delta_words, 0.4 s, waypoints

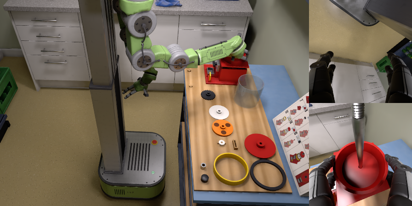R 453 924 1333, 25 68 69, 94 0 -34, 112, tips 19 -65 148, 18 63 147, -18 62 147, -18 -63 147. L -118 1327 1450, -43 87 26, -82 -25 -51, 126, tips 18 74 147, 18 -74 147, -18 -74 147, -18 74 147. Base. Camera 1939, 1 70 71, 100 -1 0

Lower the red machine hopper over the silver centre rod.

R down 13 near 1 tipaway 0 close 15t500514502i500475503m499474502r499527502 L away 1 tipaway 0 B500500500
